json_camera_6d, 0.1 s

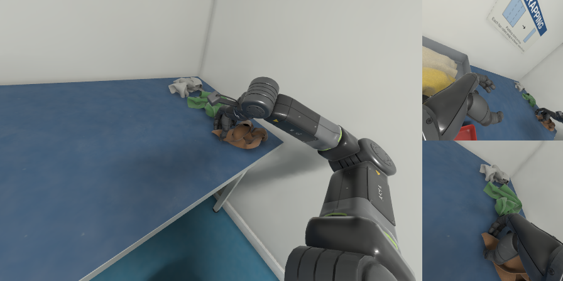R 30 -30 535, -25 71 65, -18 -70 69, 39, tips 15 19 125, 23 73 125, 6 73 125, -10 40 66, -21 39 60. L -459 6 71, 70 -5 72, 56 66 -50, 56, tips 15 -12 124, 24 -83 125, 6 -82 125, -10 -40 66, -21 -39 60. Base. Head -42 26. Camera 1118, 25 -71 -66
{"right": {"position": [0.030, -0.030, 0.535], "rotation": [-0.952, -0.057, -0.299, -0.177, -0.697, 0.695], "gripper": 0.039, "thumb": [0.015, 0.019, 0.125], "index": [0.023, 0.073, 0.125], "middle": [0.006, 0.073, 0.125], "ring": [-0.010, 0.040, 0.066], "little": [-0.021, 0.039, 0.060]}, "left": {"position": [-0.459, 0.006, 0.071], "rotation": [0.447, -0.748, -0.491, 0.562, 0.662, -0.496], "gripper": 0.056, "thumb": [0.015, -0.012, 0.124], "index": [0.024, -0.083, 0.125], "middle": [0.006, -0.082, 0.125], "ring": [-0.010, -0.040, 0.066], "little": [-0.021, -0.039, 0.060]}, "base": [0.000, 0.000, 0.000], "head": [-0.732, 0.455]}

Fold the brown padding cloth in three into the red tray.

{"right": {"position": [0.030, -0.029, 0.535], "rotation": [-0.953, -0.057, -0.299, -0.176, -0.697, 0.695], "gripper": 0.030, "thumb": [0.015, 0.024, 0.125], "index": [0.023, 0.069, 0.125], "middle": [0.006, 0.068, 0.125], "ring": [-0.011, 0.040, 0.066], "little": [-0.021, 0.039, 0.059]}, "left": {"position": [-0.459, 0.006, 0.071], "rotation": [0.447, -0.748, -0.491, 0.562, 0.662, -0.496], "gripper": 0.056, "thumb": [0.015, -0.012, 0.124], "index": [0.024, -0.083, 0.125], "middle": [0.006, -0.082, 0.125], "ring": [-0.010, -0.040, 0.067], "little": [-0.021, -0.039, 0.060]}, "base": [0.000, 0.000, 0.000], "head": [-0.732, 0.455]}
